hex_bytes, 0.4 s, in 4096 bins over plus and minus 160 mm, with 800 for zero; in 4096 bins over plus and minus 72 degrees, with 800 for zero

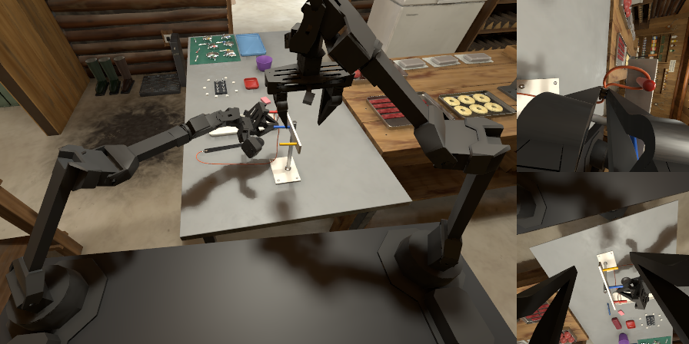R 90 305 397, 3 100 1, -99 3 -13, 66. L 54 496 617, 83 41 38, 48 -87 -11, 8. Camera 1503, 0 76 65, 100 0 0

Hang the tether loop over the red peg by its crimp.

8008008008008008000007FD7EA8088037FF806FFF
